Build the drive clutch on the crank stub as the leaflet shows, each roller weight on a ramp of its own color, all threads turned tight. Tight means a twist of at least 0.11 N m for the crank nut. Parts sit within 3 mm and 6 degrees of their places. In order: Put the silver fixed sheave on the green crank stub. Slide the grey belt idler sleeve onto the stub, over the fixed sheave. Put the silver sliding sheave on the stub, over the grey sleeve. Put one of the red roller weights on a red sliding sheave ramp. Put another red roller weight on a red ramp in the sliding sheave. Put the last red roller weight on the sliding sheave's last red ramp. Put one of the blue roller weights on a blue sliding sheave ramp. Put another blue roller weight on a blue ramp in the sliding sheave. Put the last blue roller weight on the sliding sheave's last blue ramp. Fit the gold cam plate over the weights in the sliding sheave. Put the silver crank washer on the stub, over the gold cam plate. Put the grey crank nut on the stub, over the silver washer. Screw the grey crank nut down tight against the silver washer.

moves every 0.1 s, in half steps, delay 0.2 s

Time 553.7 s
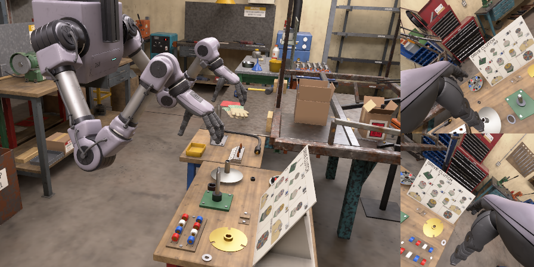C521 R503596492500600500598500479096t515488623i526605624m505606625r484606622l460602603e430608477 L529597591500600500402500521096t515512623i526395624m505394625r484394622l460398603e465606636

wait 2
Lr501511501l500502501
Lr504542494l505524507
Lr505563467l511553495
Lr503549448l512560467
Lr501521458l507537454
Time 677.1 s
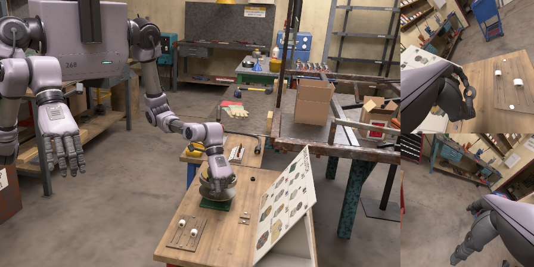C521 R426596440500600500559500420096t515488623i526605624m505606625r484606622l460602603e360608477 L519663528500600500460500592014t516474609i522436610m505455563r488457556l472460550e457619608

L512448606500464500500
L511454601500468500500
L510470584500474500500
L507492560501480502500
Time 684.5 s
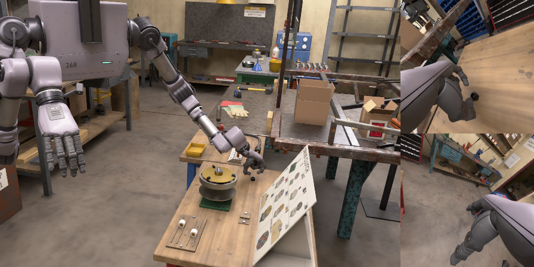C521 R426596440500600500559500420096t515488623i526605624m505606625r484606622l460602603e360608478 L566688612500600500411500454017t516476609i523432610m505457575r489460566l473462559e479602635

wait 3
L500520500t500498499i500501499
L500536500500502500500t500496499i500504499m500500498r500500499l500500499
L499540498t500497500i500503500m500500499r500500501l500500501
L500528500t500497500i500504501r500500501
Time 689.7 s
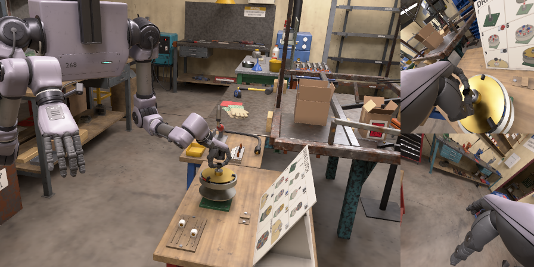C521 R426596440500600500559500420096t515488623i526605624m505606625r484606622l460602603e360608478 L523657563504600502421504439007t515469608i522441610m505455563r488457556l472460551e444621604

hold
hold
L501502502500530500500t502491498i499509495
L503502501500562500500
L504502502500588500500
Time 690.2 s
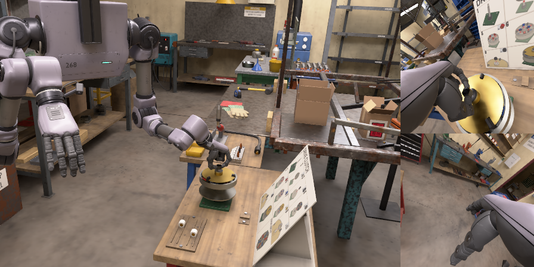C521 R426596440500600500559500420096t515488623i526605624m505606625r484606622l460602603e360608478 L523658562504600503421505439007t515470608i522441610m505455563r488457556l472460551e444621604

L506502501500604500500
L504502500500612500500
L504502500500614500500
L503502498498614501500
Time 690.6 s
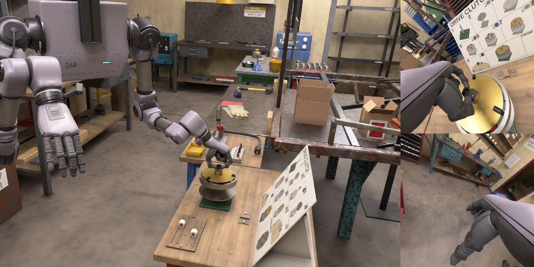C521 R426596440500600500559500420096t515488623i526605624m505606625r484606622l460602603e360608478 L524658562505600501401505490007t515470608i522442609m505455563r488457556l472460551e443616621

L503502498498614501500
L502502496498610501500
L501502497498608501500
L501502497498600501500
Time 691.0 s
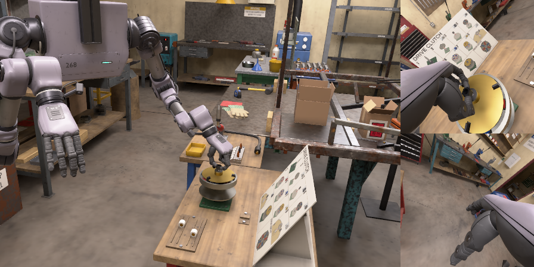C521 R426596441500600500559500420096t515488623i526605624m505606625r484606622l460602603e360608478 L524658562503600497424504564007t516470608i522442609m505455563r488457556l472460551e462598648

L502502499498586501500
L502502499500580500500
L502502499501580502500
L500502500501580502500
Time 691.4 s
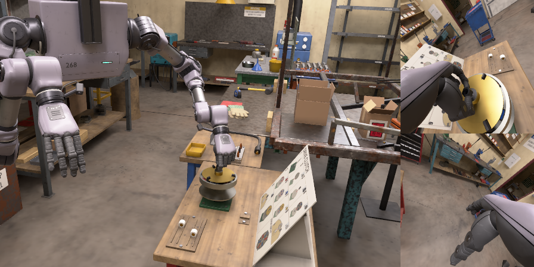C521 R426596440500600500559500420096t515488623i526605624m505606625r484606622l460602603e360608478 L524658561501600495483505598007t516470608i522442609m505455563r488457556l472460551e489577653

L499502498501586502500t501494498i500506497
L498500497498598501500t500499499i500502499
L496500498498604501500t500501500i500501500
L496500498499598503500t500502500i500501500
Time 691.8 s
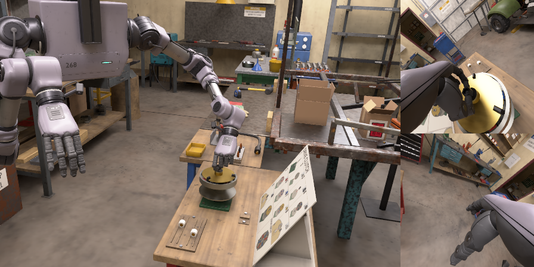C521 R426596440500600500559500420096t515488623i526605624m505606625r484606622l460602603e361608478 L524658561498600497538503592006t516469608i522441609m505455563r488457556l472460551e499576646

L497500499501576502500i500499500
L499500498501544502500t500501500
L500500500502508499500t499504500i500496499
L501498502503466498500t499505500i501494500m500501504r500501504l500501503
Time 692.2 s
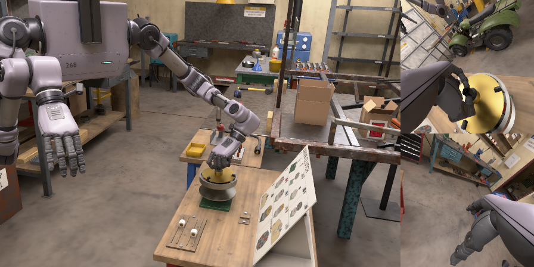C521 R426596440500600500559500420096t515488623i526605624m505606625r484606622l460602603e361608478 L523658560496600497586505551009t517472608i522440610m505455563r488457556l472460551e497593630

L502498503503434498500m500501507r500502506l500501504
L503500505502406496500t499500500m500502507r500503507l500501504
L502500503502396496500t500498500m500500506r500501505l500501504
L501500502501400497500t500497500m500500504r500500504l500501504
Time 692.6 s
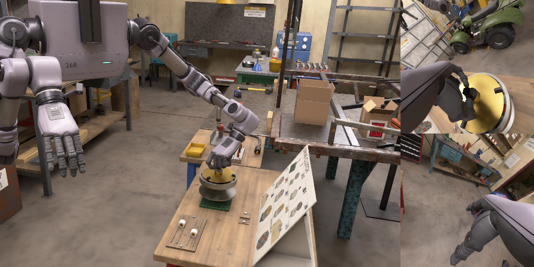C521 R426596440500600500559500420096t515488623i526605624m505606625r484606622l460602603e360608478 L523658560497600499576503565016t516476608i523434609m505456567r488459559l472461553e497589635

L500498500499408498500m500499503l500501504
L500498500497412499500t500499500
L497498499497412499500
L497500499497410499500
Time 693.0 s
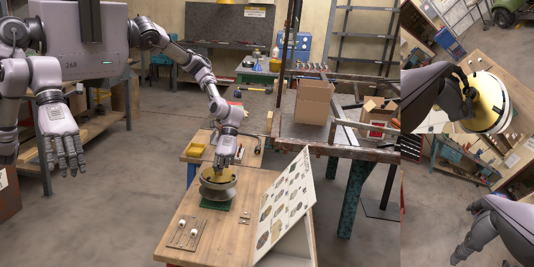C521 R426596440500600500559500420096t515488623i526605624m505606625r484606622l460602603e360608478 L524659561500600501517499598014t516474608i523433609m505457573r489460565l473462558e497574649

L497500499499402498500
L499500503501392497500
L499498503501384497500
L499498503499384498500
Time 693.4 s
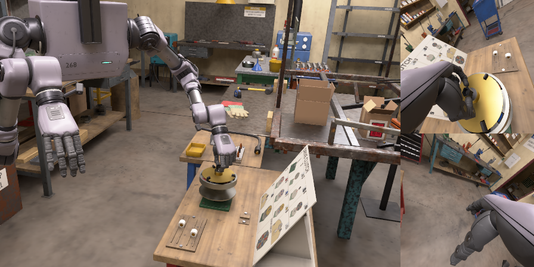C521 R426596440500600500559500420096t515488623i526605624m505606625r484606622l460602603e360608478 L524658561499600500455500589014t516474608i523433609m505456574r489460566l473462560e479585653

L498498501499384498500
L497500502502384499500
L496500500503384501500
L496500500503384501500i500501500
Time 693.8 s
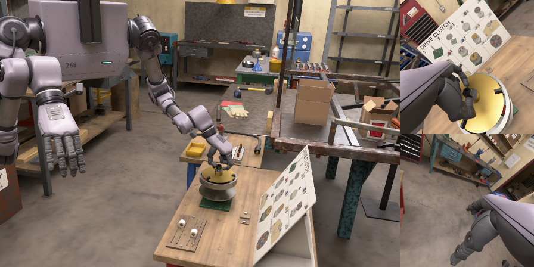C521 R426596440500600500559500420096t515488623i526605624m505606625r484606622l460602603e361608478 L524658562500600499404500529014t515474608i523433609m505456574r489460566l473462560e453608637

L497500499502398499500t500496500i500505500
L497500499502414499500
L497500499502446499500t500496500i500505500
L500498500503480501500t500500499i500500499
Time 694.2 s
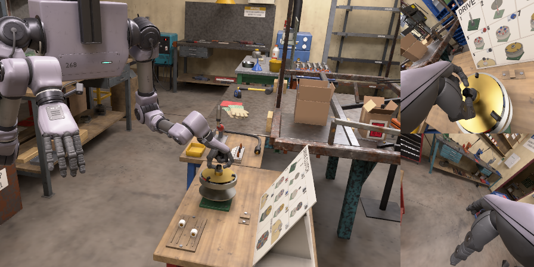C521 R426596440500600500559500420096t515488623i526605624m505606625r484606622l460602603e361608478 L523658562500600499412499453013t515473608i523435610m505456574r489460566l473462560e445619610

L501500502503522501500t501497498i500502498m500500498r500500498l500500498
L503500501500558500500t501494497i500505497m500500497r500500497
L504502502500588500500m500500497r500500497l500500497
L506500501500604500500t501494498i500505498m500500497r500500497
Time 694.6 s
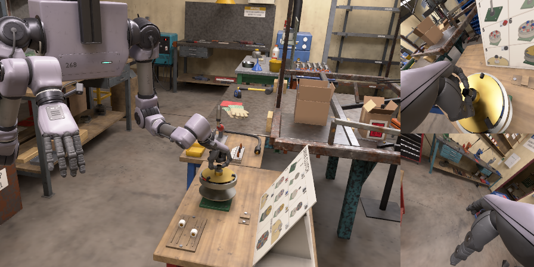C521 R426596440500600500559500420096t515488623i526605624m505606625r484606622l460602603e360608478 L523658562500600500421500439009t515471608i522438608m505456573r489460565l473462559e446620605

L506498501500616500500t501491498i500507498m500500497r500500497l500500498
L504498500500616500500m500500497l500500498
L503498498498618501500t501490497m500500497r500499497l500500498
L503500498498616501500m500500497l500500498
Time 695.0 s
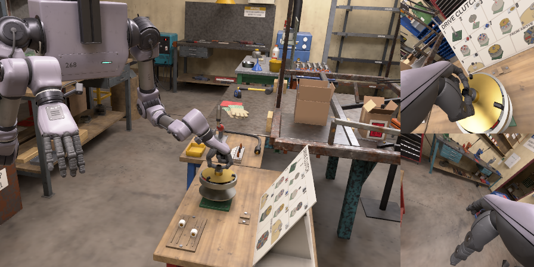C521 R426596440500600500559500420096t515488623i526605624m505606625r484606622l460602603e360608478 L523658562500600501400500502007t516470608i522441608m505456569r489459561l473462556e447614626

L503500498498616501500m500500497r500499497l500499498
L502500496498614501500m500500497l500499498
L501500497498606501500
L501500497498596501500m500499498r500499499l500499498
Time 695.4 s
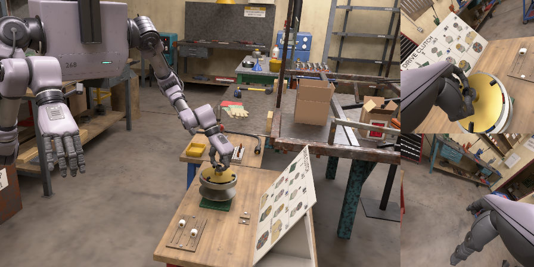C521 R426596440500600500559500420096t515488623i526605624m505606625r484606622l460602603e360608478 L524658562500600501434499575006t515470608i522441608m505456565r488458558l473462553e469594650

L502500499499592503500
L502500499499588503500
L501500497500590500500
L501500497500596500500
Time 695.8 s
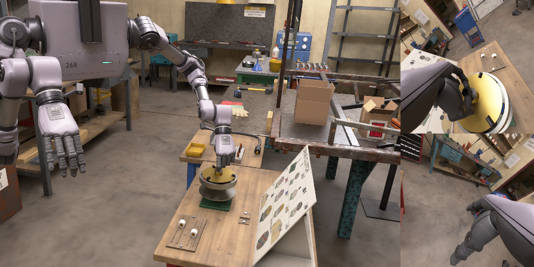C521 R426596440500600500559500420096t515488623i526605624m505606625r484606622l460602603e361608478 L524658561500600501498499600007t515469608i522440609m505455563r488457556l472460551e492576651

L498500497499606503500t501493498l500499500
L498498497499604503500t501497499i500503499
L498498497499592503500t500501500i500501500l500501500
L499500498501538502500i500499500l500501500
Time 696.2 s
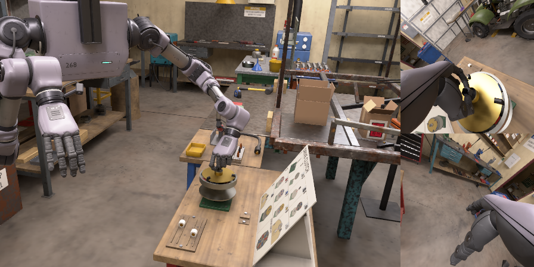C521 R426596440500600500559500420096t515488623i526605624m505606625r484606622l460602603e361608478 L523658561501600500561499580006t516468608i522440609m505455562r488457556l472460551e498583641

L501500497501476502500t500501500
L502500503503426501500i500499500
L502500503502400499500t500502500i500498500
L504500502500396500500t500503500i501496500
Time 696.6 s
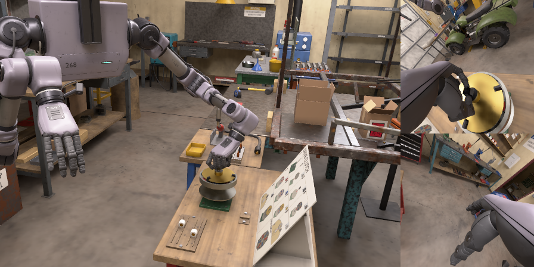C521 R426596440500600500559500420096t515488623i526605624m505606625r484606622l460602603e361608478 L523658560500600500581500559009t516471608i522439609m505455562r488457556l472461551e497591633

L503500501497400499500
L502500499497410499500i500497500
L497498499497410499500i500499500m500501502r500501502l500500501
L498498501497410499500m500501506r500501505l500501504
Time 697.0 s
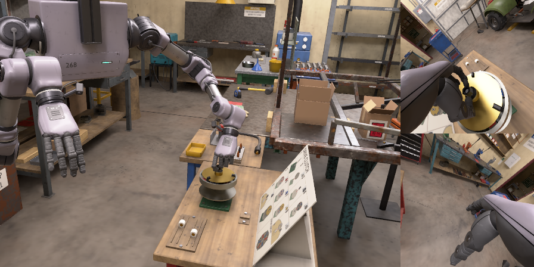C521 R426596440500600500559500420096t515488623i526605624m505606625r484606622l460602603e360608478 L524659561500600502525498597013t516473608i523435609m505455562r488457556l472461551e497576647

L498500501499406498500m500502507r500501505l500502506
L499500503499394498500m500501507r500501506l500502505
L498500501499386498500m500500506r500501505l500501504
L499500503501384497500r500501504l500500503
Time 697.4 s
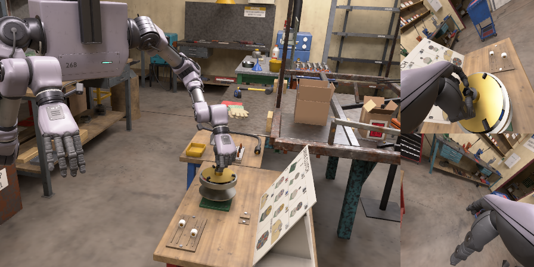C521 R426596441500600500559500420096t515488623i526605624m505606625r484606622l460602603e360608478 L524658561499600501463499593014t516474608i523434609m505457568r488458560l473462555e482583653

L499500503501384497500
L498500501501382497500
L497500502502382499500
L496500500503382501500
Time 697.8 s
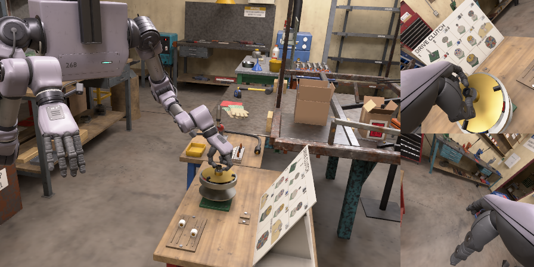C521 R426596440500600500559500420096t515488623i526605624m505606625r484606622l460602603e361608478 L524658562499600499407499537014t516474608i523434609m505457574r489460566l473463559e455606639

L497498499503392501500t500497500i500503500
L496498498502404499500t500495500i500504500
L497498499503432498500i500504500
L497500499503464501500t500501500i500499500
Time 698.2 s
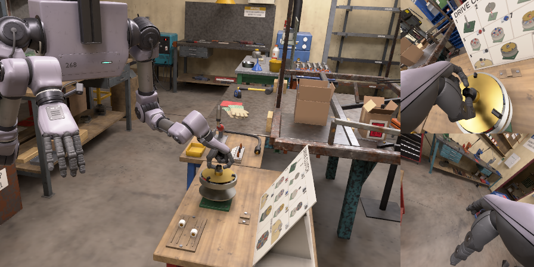C521 R426596440500600500559500420096t515488623i526605624m505606625r484606622l460602603e361608478 L523658562499600499408499460013t516473608i523435609m505457574r489460566l473462559e445619613

Lt501499499i500501499m500500499r500500499l500500499
Lt501495498i500505498m500500497r500500497l500500497
Lt501491497i499509497
Lm500500497r500500497l500500497
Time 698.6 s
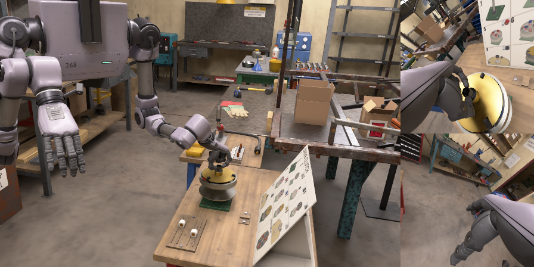C521 R426596440500600500559500420096t515488623i526605624m505606625r484606622l460602603e360608478 L523658562500600500425500434010t515471608i522437609m505457574r489460566l473462559e446621603

L503500501500516500500m500500497r500500497l500500498
L503500501500546500500t501496499i500503499m500500497l500500498
L504500502500576500500t501497499i500502499m500500497r500500497l500500498
L506500501500598500500t501496499i500503499m500500497l500499498
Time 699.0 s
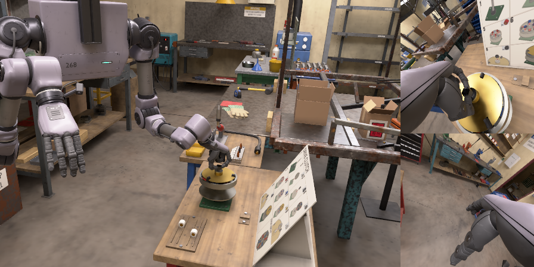C521 R426596440500600500559500420096t515488623i526605624m505606625r484606622l460602603e360608478 L523658562500600500423500436006t515469608i522440608m505457570r489460562l473462555e446621604

L504500500500610500500t501494498m500500497r500499497l500499498
L506500499499616498500t501493497i500504498m500500497l500499498
L506500499497616499500t501492497i500505498m500499498r500499498
L503498498498616501500t501491497i500506498m500499498r500499499l500499499
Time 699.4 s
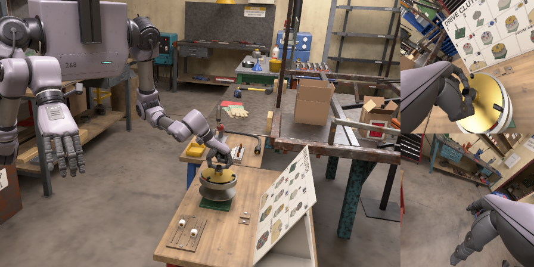C521 R426596440500600500559500420096t515488623i526605624m505606625r484606622l460602603e360608478 L523658562500600501400500495007t516470608i522441608m505457566r488459558l473462553e446615623

L502498496498616501500i500506497m500499499r500499499
L502500496498618501500r500499499l500499499
L502500496498610501500
L502500496498600501500
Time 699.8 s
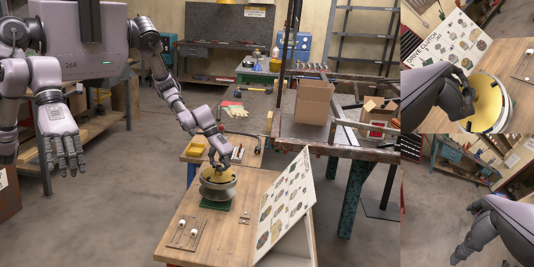C521 R426596440500600500559500420096t515488623i526605624m505606625r484606622l460602603e360608478 L524658562500600501428500569007t516470608i522441609m505455563r488458556l472461551e466597648

L502500496499590503500
L503500498501588502500
L501500497501590502500
L501500497501594502500
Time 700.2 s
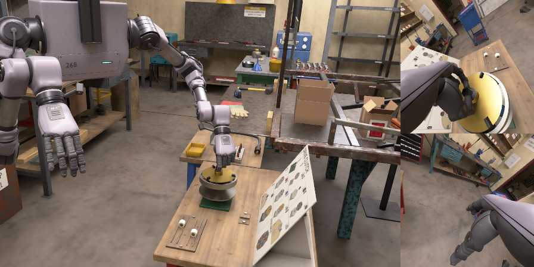C521 R426596441500600500559500420096t515488623i526605624m505606625r484606622l460602603e361608478 L524659561500600500491500600007t516469608i522441608m505455563r488457556l472460551e490577652

L498498497499604503500
L498498497499606503500t500495498i500505498
L498498497499596503500t500499500i500501500
L498498497501562502500t500501500i500500499
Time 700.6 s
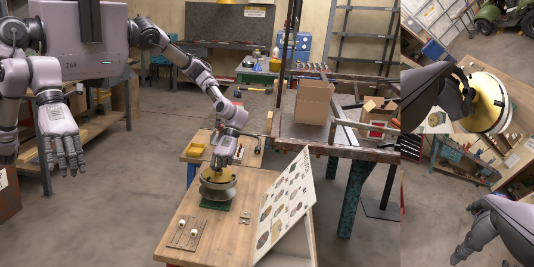C521 R426596440500600500559500420096t515488623i526605624m505606625r484606622l460602603e361608478 L523659561501600501555499584006t516469608i522440608m505455563r488457556l472460551e497582642

L501498497501502502500t500501500i500499500
L503500501501444502500t500501500
L503502505502408499500t500501499i500498500
L503502505502394499500t500504500i500496500
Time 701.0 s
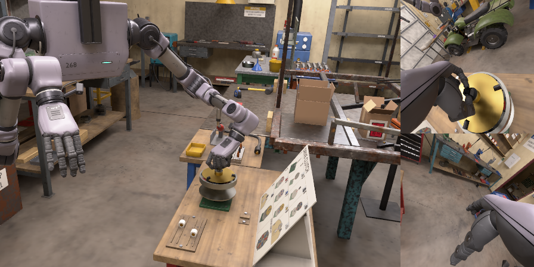C521 R426596440500600500559500420096t515488623i526605624m505606625r484606622l460602603e361608478 L523658560500600500583500555009t516471608i522439608m505455563r488457556l472460551e496592632

L503500501500398500500t500503500
L503498501497406499500t500501500i500498500
L500498500497412499500m500500501r500500501l500500501
L498500501497410499500m500501505r500501505l500501504
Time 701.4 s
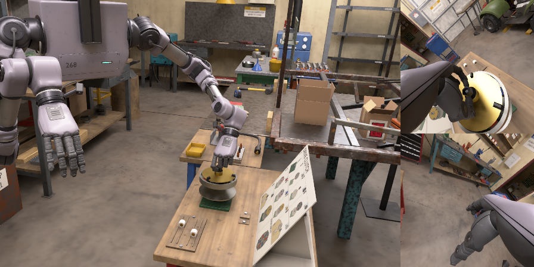C521 R426596440500600500559500420096t515488623i526605624m505606625r484606622l460602603e360608478 L524659561500600502530498595014t516474608i523435609m505455563r488457556l472460551e497577647

L498500501497406499500i500499501m500502507r500503506l501502505
L498500501499398498500t499500501m500501507r500502507l501502506
L499500503501388497500m500500506r500501505
L499500503501382497500l500500503
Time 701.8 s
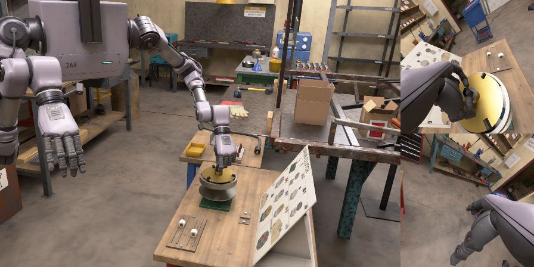C521 R426596440500600500559500420096t515488623i526605624m505606625r484606622l460602603e360608478 L524658561499600500469499595013t516473608i523435609m505457568r488459560l473461554e484582653

L499500503501382497500r500500502
L499500503501382497500
L497500502502382499500m500500501
L497502502502382499500
